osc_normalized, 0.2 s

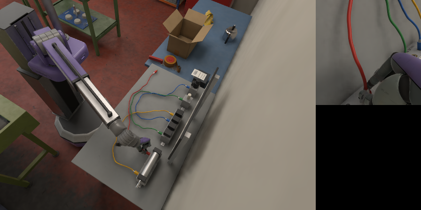R 833 -280 56, 58 -33 -74, -2 91 -42, 0, tips 18 45 120, 16 63 122, 7 33 70, -8 28 64, -16 31 56. Base. Camera 926 -569 1126, -13 50 -86, 91 40 10

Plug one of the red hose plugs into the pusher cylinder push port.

[-0.005, 0.001, -0.003, 0.002, -0.007, -0.015, 0.99, -0.001, 0.005, -0.009, 0.000, 0.000, 0.000, 0.000, 0.000, 0.000, 0.000, 0.000, 0.000, 0.000, 0.000, 0.000, 0.000, 0.000, 0.000]
